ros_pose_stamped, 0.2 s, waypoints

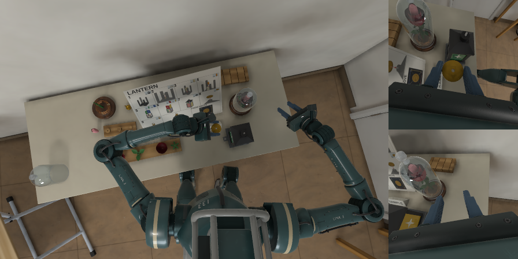R 513 -299 944, 63 43 -64, 57 -82 0, 42. L 403 10 973, 5 -67 -74, -99 -11 3, 43. Base. Camera 288 101 1922, 11 0 -99, 4 -100 0
right_pose: {position: {x: 0.5126, y: -0.2993, z: 0.9436}, orientation: {x: -0.866, y: -0.268, z: -0.404, w: 0.125}}
right_gripper: {position: 0.0424}
left_pose: {position: {x: 0.4030, y: 0.0097, z: 0.9730}, orientation: {x: 0.701, y: -0.617, z: 0.258, w: 0.249}}
left_gripper: {position: 0.0427}
base: {forward: 0.0000, left: 0.0000, turn_left: 0.000}

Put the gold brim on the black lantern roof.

right_pose: {position: {x: 0.5125, y: -0.2992, z: 0.9435}, orientation: {x: -0.865, y: -0.268, z: -0.404, w: 0.126}}
left_pose: {position: {x: 0.4029, y: -0.0328, z: 0.9722}, orientation: {x: 0.650, y: -0.671, z: 0.240, w: 0.266}}
left_gripper: {position: 0.0382}
base: {forward: 0.0000, left: -0.0001, turn_left: 0.000}
